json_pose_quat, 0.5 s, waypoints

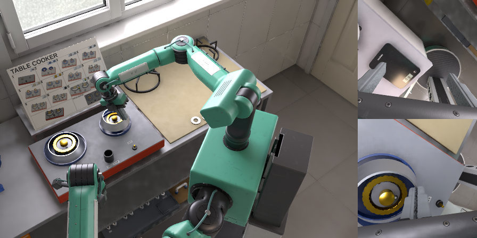R 585 -228 142, -39 -4 -92, -92 -8 39, 3. L 406 311 322, 0 0 -100, 0 -100 0, 110. Base. Camera -18 764 1428, 22 -63 -75, -93 -36 3
{"right": {"position": [0.585, -0.228, 0.142], "rotation": [0.148, 0.723, -0.662, -0.132], "gripper": 0.003}, "left": {"position": [0.406, 0.311, 0.322], "rotation": [0.000, -1.000, 0.000, 0.001], "gripper": 0.110}, "base": [0.000, 0.000, 0.000]}

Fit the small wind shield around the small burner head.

{"right": {"position": [0.586, -0.230, 0.141], "rotation": [0.150, 0.723, -0.661, -0.136], "gripper": 0.000}}
